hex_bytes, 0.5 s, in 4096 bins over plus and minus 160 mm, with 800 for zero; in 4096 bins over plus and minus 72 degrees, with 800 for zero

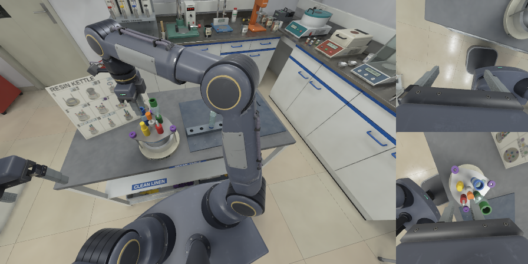R -219 356 360, -2 100 -1, -3 1 100, 37. L -426 373 78, 0 100 0, 93 0 37, 110. Base. Head -22 55. Camera 659, 0 82 57, 100 0 0

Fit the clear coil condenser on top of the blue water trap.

4FB91A7C87E686B90D8A98018047FF800800800000800800800800800
